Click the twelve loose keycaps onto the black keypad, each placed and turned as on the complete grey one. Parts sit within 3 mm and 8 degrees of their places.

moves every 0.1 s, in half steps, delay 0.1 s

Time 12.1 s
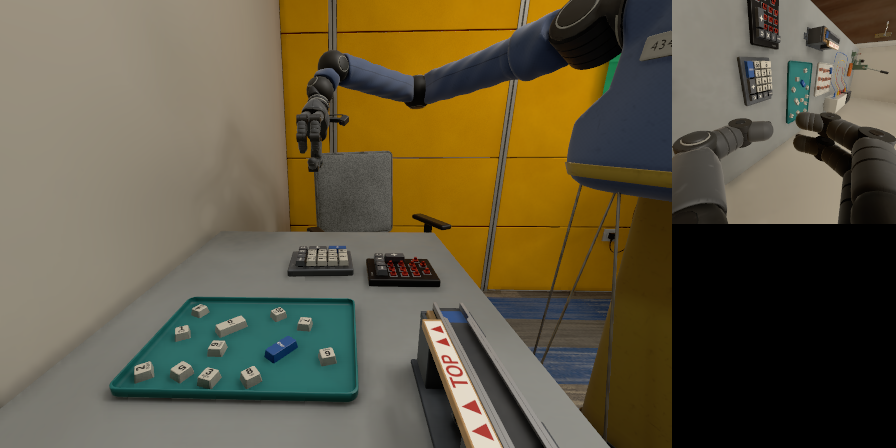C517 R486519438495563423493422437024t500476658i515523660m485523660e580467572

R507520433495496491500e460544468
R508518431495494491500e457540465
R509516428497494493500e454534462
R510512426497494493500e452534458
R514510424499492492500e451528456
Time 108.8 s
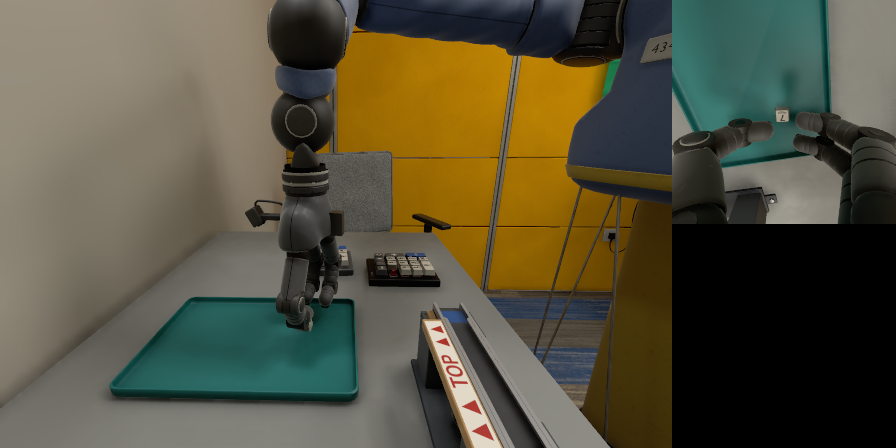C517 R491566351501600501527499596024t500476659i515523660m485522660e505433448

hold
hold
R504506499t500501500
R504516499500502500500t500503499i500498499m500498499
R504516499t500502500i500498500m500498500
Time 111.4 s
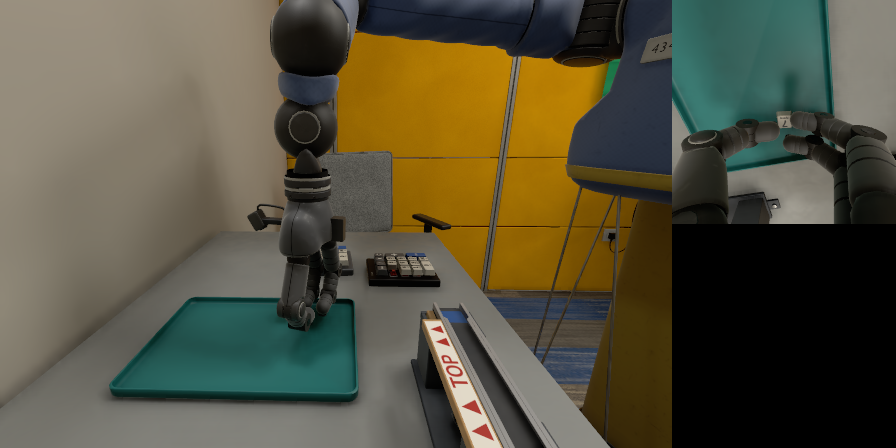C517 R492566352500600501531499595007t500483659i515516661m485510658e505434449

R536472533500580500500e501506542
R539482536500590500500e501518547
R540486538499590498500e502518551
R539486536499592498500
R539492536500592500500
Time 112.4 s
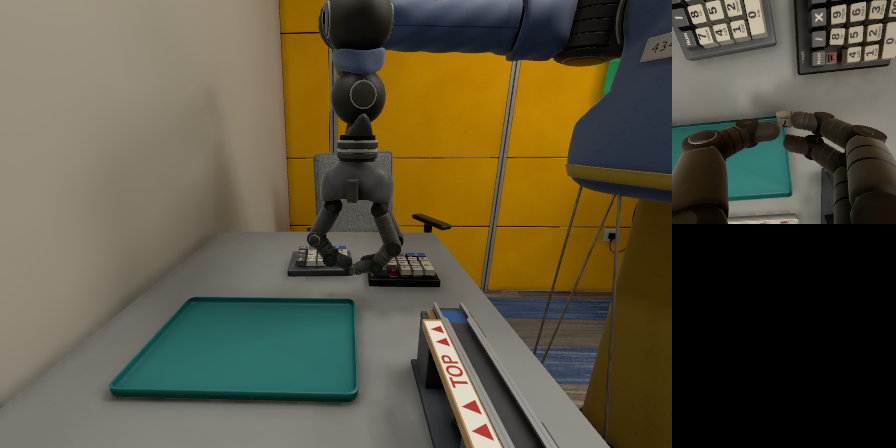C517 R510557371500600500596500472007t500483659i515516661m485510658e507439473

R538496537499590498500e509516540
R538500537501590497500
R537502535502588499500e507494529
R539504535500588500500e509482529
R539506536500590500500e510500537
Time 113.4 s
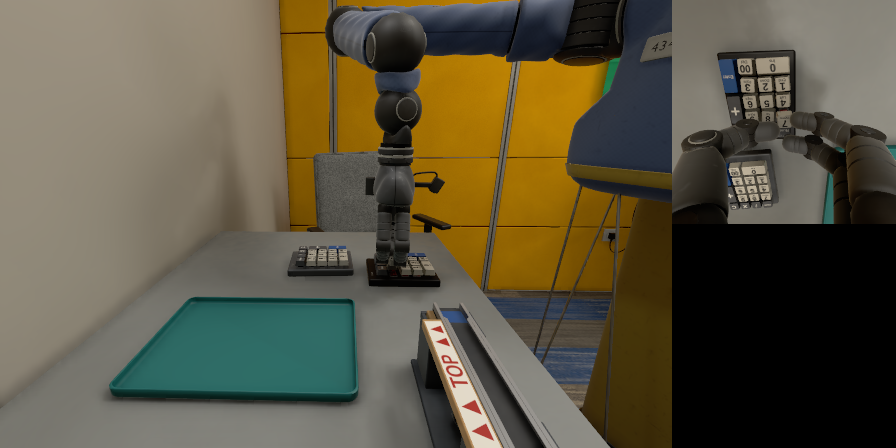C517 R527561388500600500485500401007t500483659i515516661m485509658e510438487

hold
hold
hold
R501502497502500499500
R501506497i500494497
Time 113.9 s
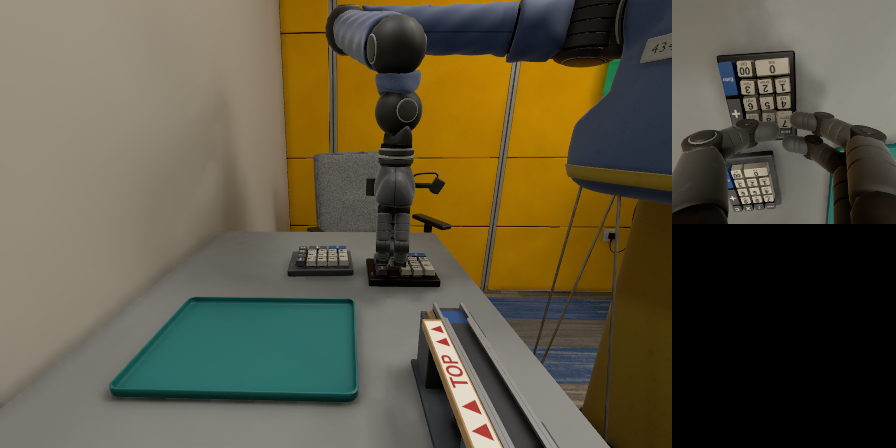C517 R527561389500600500484500401007t500483659i515516661m485509658e510438488

R502510499t500501499i500498499
R502512499t500499500i500501500m500501500
R502508499t500498500i500502500m500502500
R502502499t500496500i500504500m500504500
Rt500493500i500507500m500511501
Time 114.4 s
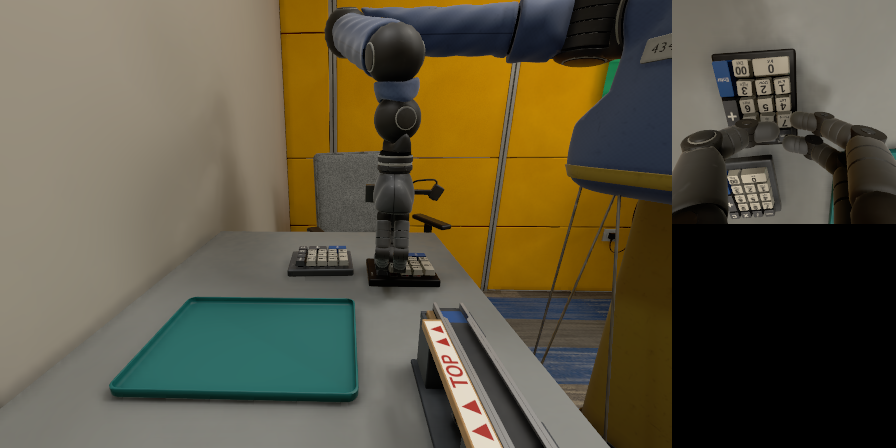C517 R527564389501600501484501401008t500483659i515517661m485510658e510440486

Ri500505500m500511502
hold
Rt500499500
Ri500500499m500502500
hold
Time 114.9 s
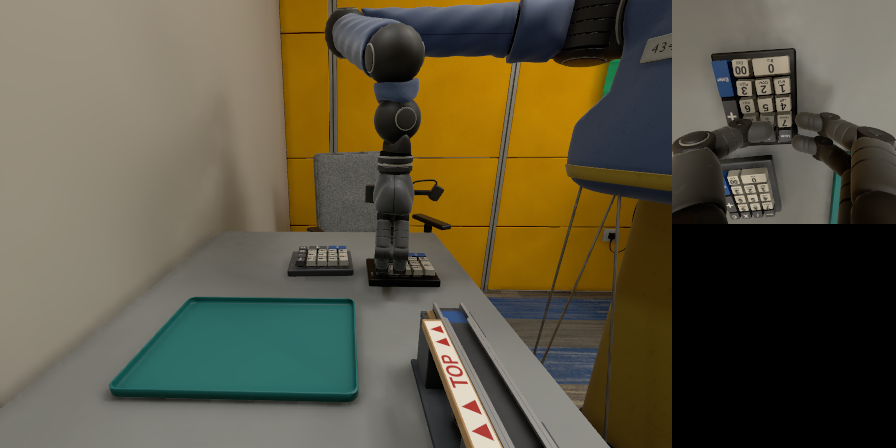C517 R527564389501600501484501401024t500476659i515523661m485521660e510440487

Rt500497500i500503499m500504500
R502488499t500489501i500511500m500512500
R502478499t500486506i500519512m500520512
R500468496498502501500t500480515i500519516m500519516
R498464494496502501500t500474516i500525515m500525515e507466512
R492466490492500501500i500518508e510466515
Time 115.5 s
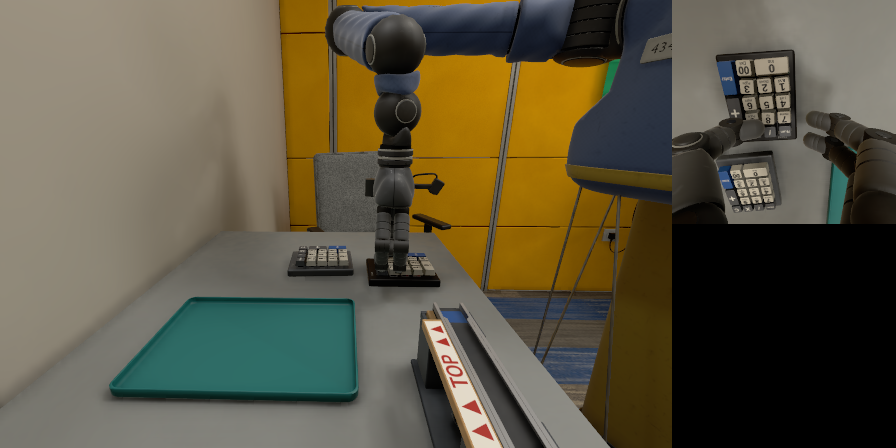C517 R527560388500600500484500401056t500461665i515540670m485540670e510438488

R490472485490498502500i500512503m500512503
R488484485488500502500
R486492486488500502500i500502500
R489498489490500502500t500499499
R495498491t500499500
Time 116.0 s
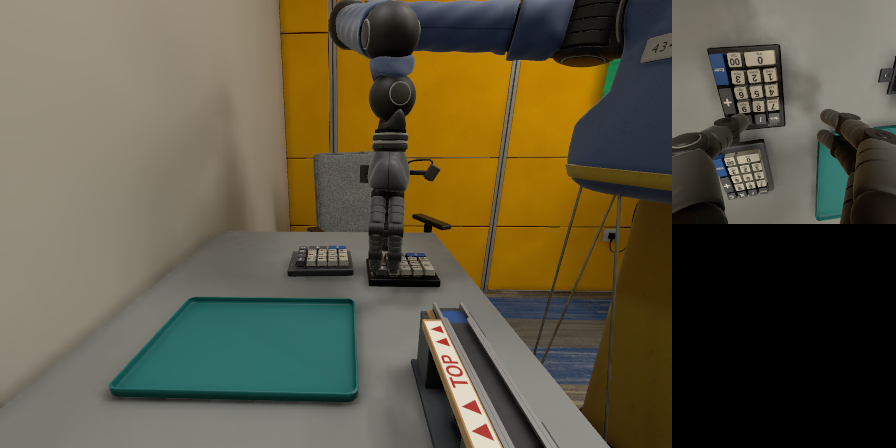C517 R523555385499600491484491402094t500441677i515558678m485558678e512434493

hold
hold
R504498499
hold
R506498498
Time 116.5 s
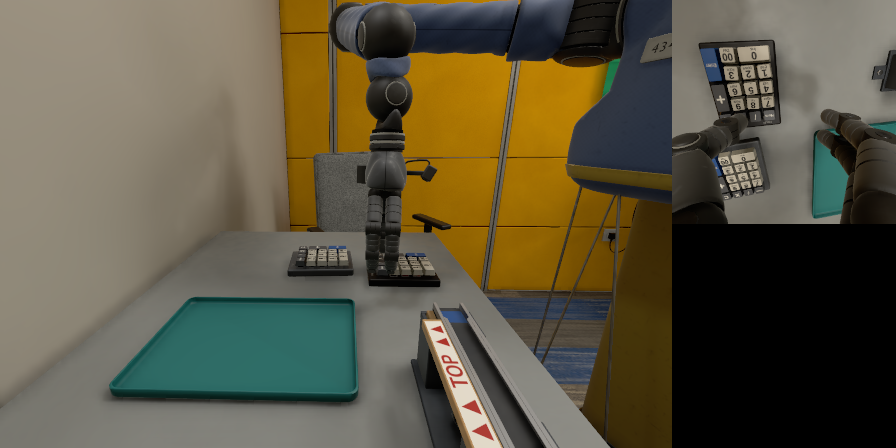C517 R522555384499599489484489402095t500440677i515558678m485558678e513434494

R518502496
R529508493498500501500
R524512495
R510516498
R504524499
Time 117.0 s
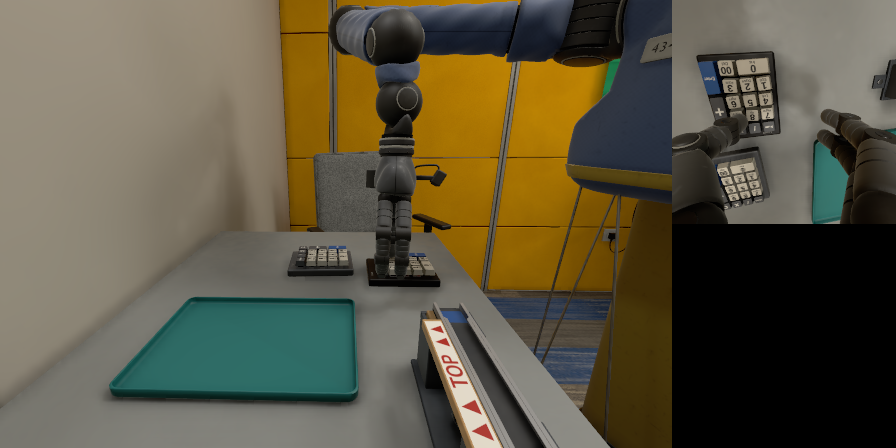C517 R526558383498599488484488402095t500440677i515558678m485558678e512436494

R502530499
R502526499
hold
Rt500499501
hold
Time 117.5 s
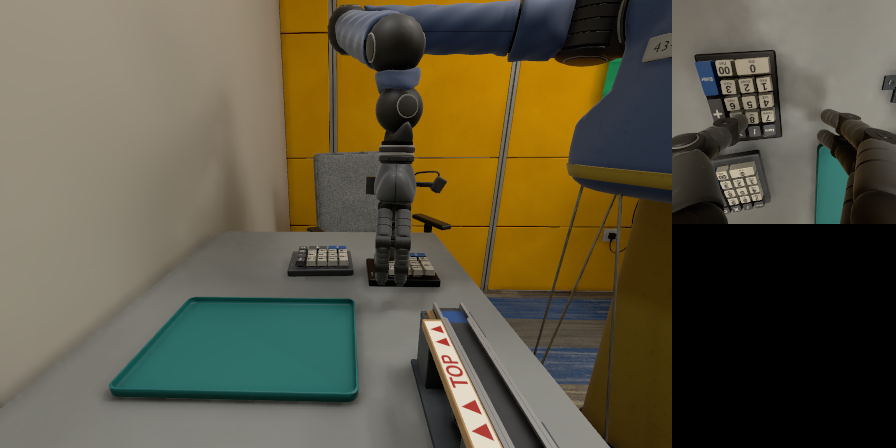C517 R526560383499600492484492402095t500441676i515558678m485558678e511437490

R504514499
R504494499t500498502e512502538
R503472497
R503470480
R503482463
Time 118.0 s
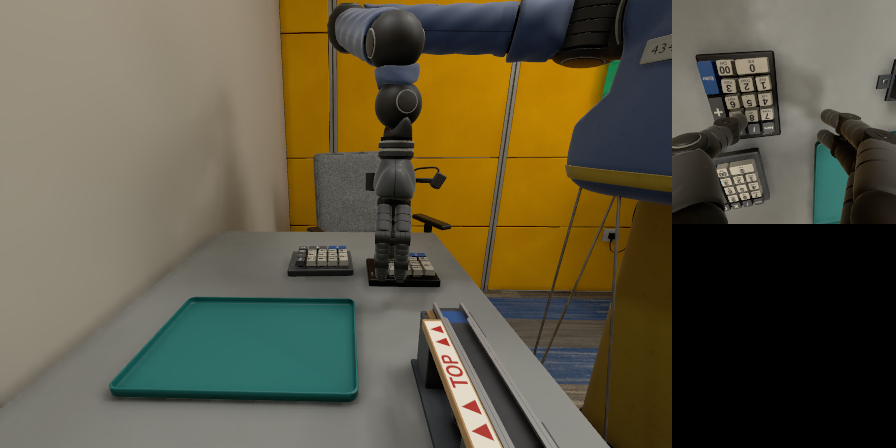C517 R526557383499599490484489402096t500439677i515558678m485558678e512436491

R503504467t500501499
R503514484
R502512499
R503506501500498500500
R508502499500490500500
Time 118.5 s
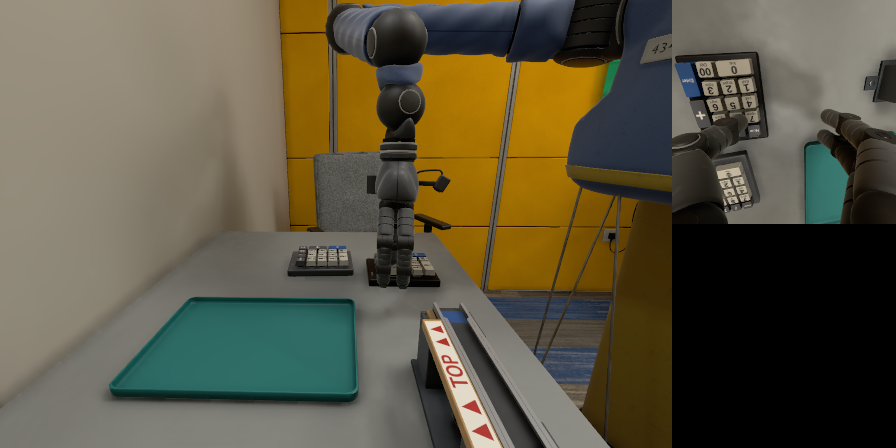C517 R526559378499599488484488402095t500440677i515558678m485558678e510437488

R513504495500482500500
R511516496498486501500
R506530498498494501500e500518504
R504530499
R502524499496502500500
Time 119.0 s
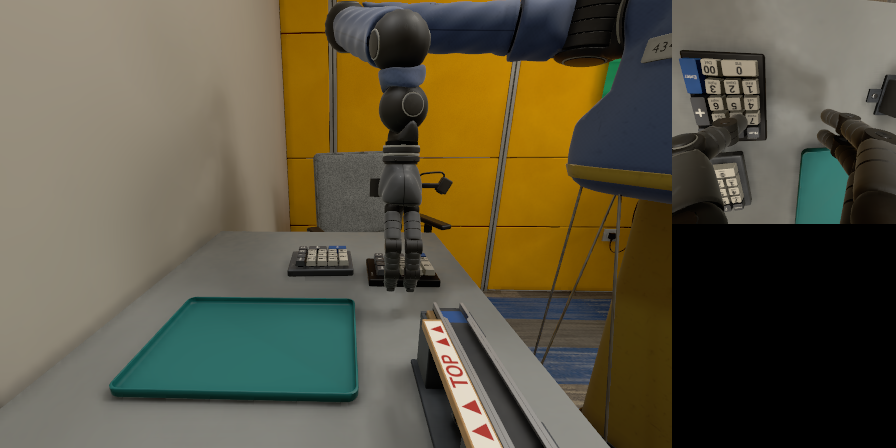C517 R527560378499600491493491401095t500440675i515558678m485558678e510437485

R498498501492510501500t500500502
R493472498489518500500
R495468481489514500500t500500502
R501480463
R503502467t500500499
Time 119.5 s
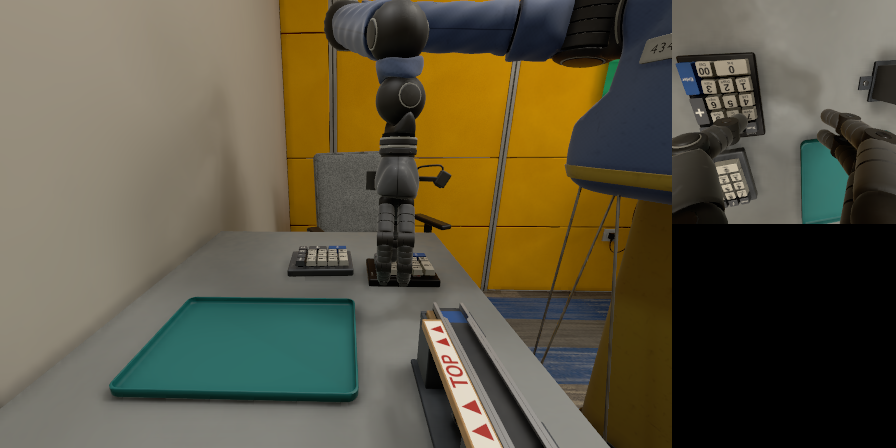C517 R526556375499599489484489402096t500440677i515558678m485558678e510435485

R501516485
R502532499t500500499e499520498
R503538501
R502530499
R502524499496500501500
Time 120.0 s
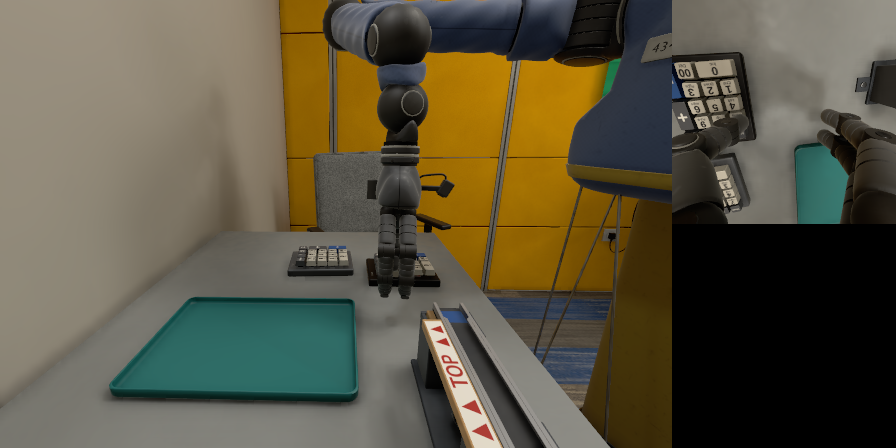C517 R526560372499600491484491402094t500442675i515558678m485558678e508437479

R502498499t500498502
R506472500t500498502
R526468501t500498501
R542480499
R535502495t500500499e500506504
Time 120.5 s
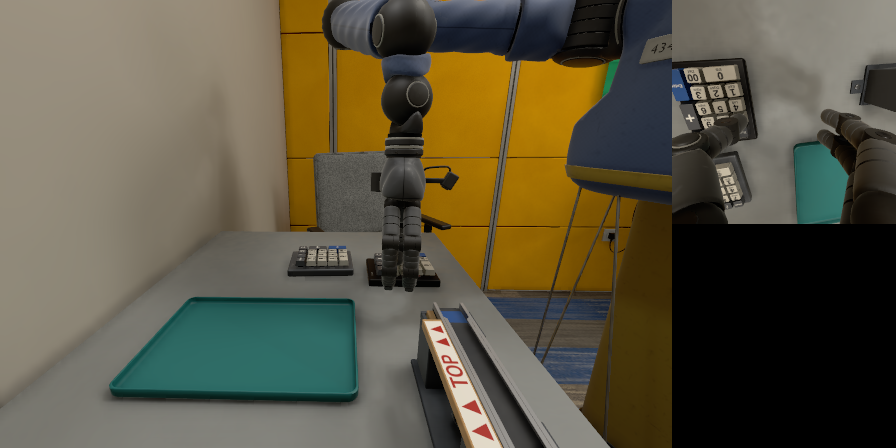C517 R529556373499599489484489402096t500439677i515558678m485558678e509436481

R513516495e499512503
R501530497t500501500e498520501
R502538499
R504532499
R504524499
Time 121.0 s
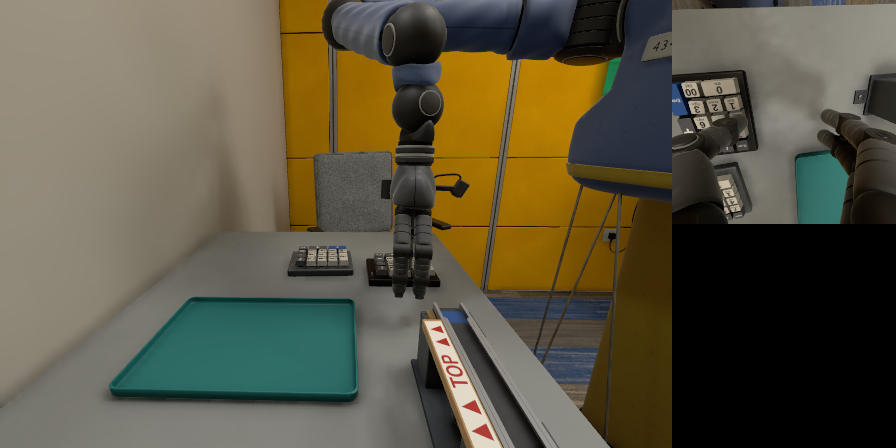C517 R531560372499600491483491402095t500440676i515558678m485558678e508437478

R502498499
R503472503
R504468522
R508480538
R506502528
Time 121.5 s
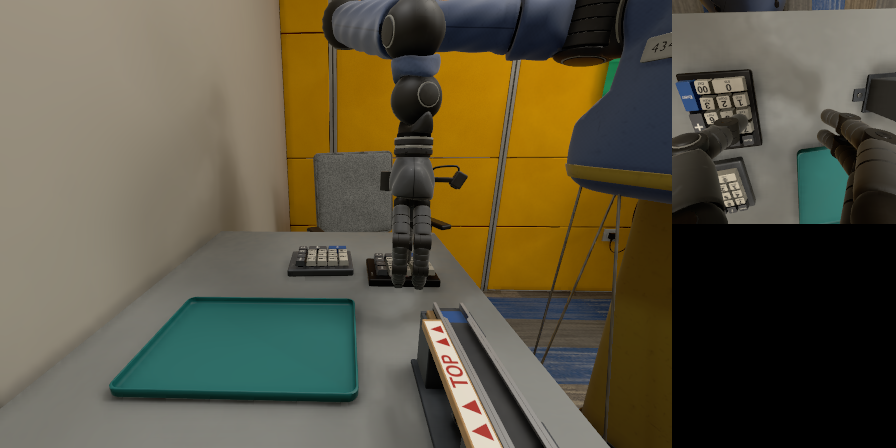C517 R531556375499599489484489402095t500440677i515558678m485558678e509436481

R503516507e503512514
R499532498e499516503
R501538497
R502532499
hold
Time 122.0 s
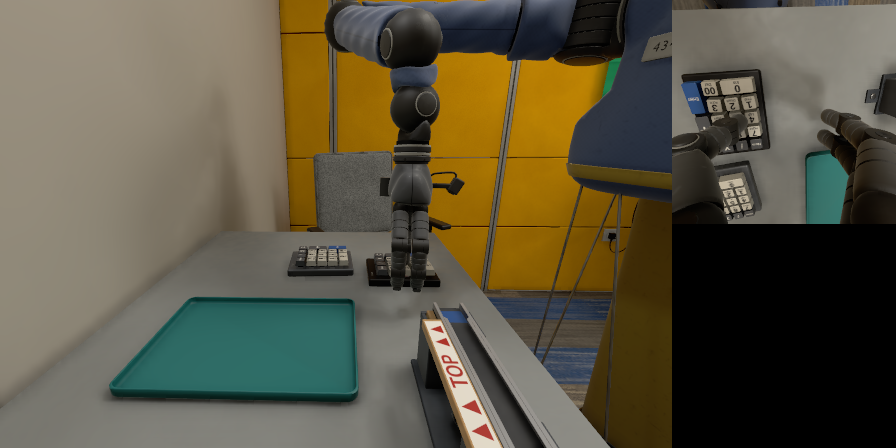C517 R531560378499600491483491402095t500440676i515558678m485558678e509437484

hold
hold
R504496500
R503470503t500499502
R504468522t500498501
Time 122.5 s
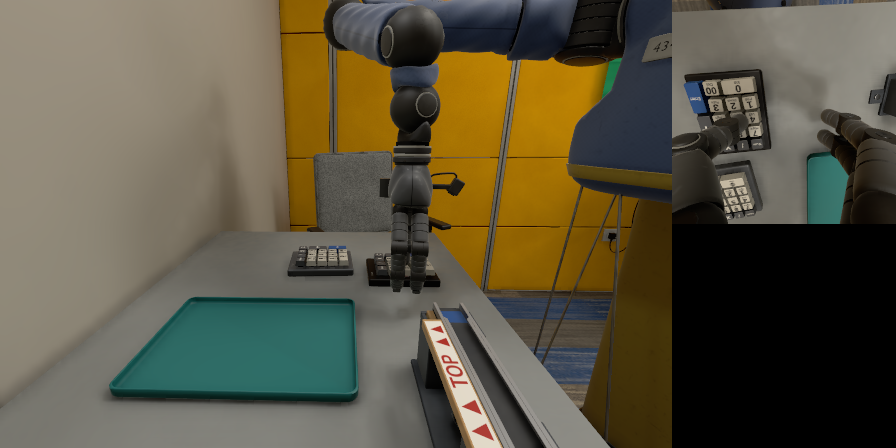C517 R531559378499600492483492402095t500441677i515558678m485558678e509436481

R507480536t500499500
R508500527
R503512507t500501499
R501514497
R501510497500502500500
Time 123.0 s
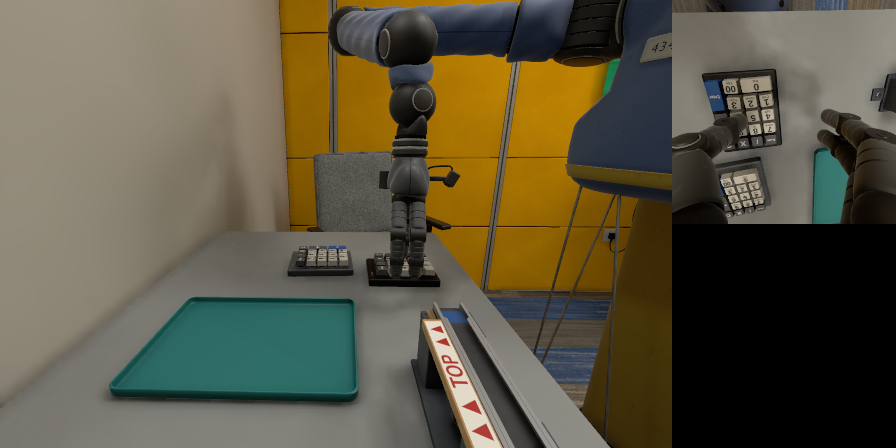C517 R532558383499599488484488402096t500440677i515558678m485558678e512437492

R498504501500508500500e502500506
R496502501500512500500
R497516499
R499530498
R502530499498502501500t500498501
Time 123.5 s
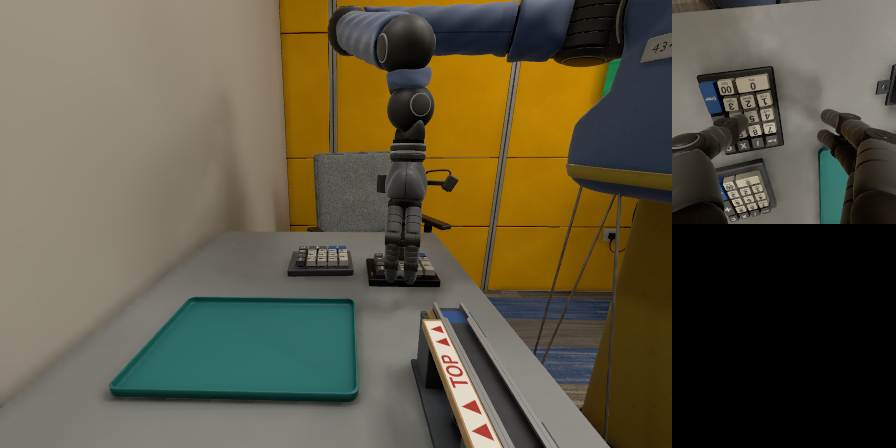C517 R531560383498599490478489403094t500441676i515558678m485558678e511437491

R502522499496500501500
R506496500492492501500t500497502
R513472500490488502500t500497502
R530468499490490502500
R544480496494496502500e504494511
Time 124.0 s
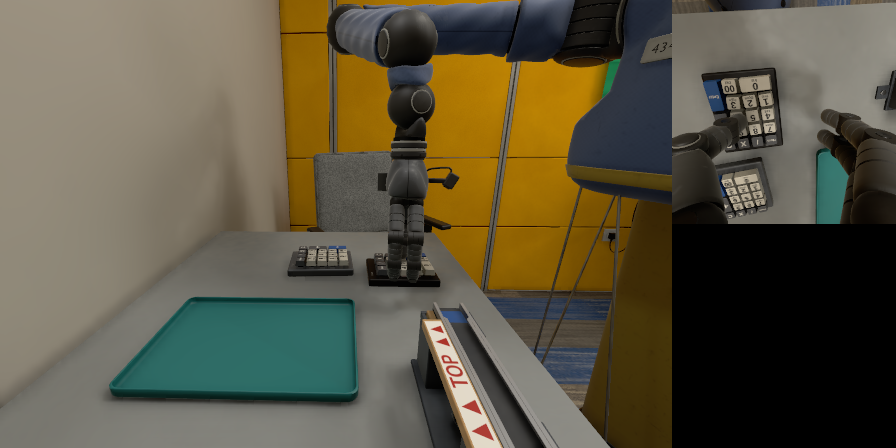C517 R532557383499599490483490402097t500439677i515558678m485558678e511437490

R535502495t500501500e499504498
R515514494
R501514497t500501499
R500510500500498500500
R506502500500494500500
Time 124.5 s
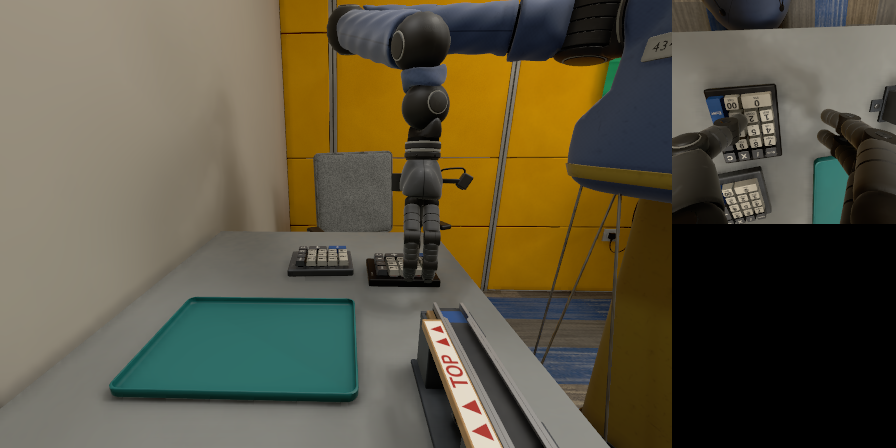C517 R537559383498599488484488402096t500440677i515558678m485558678e511437490

R510502498500488500500
R508516499
R506530498
R504530499t500500501
R504522499
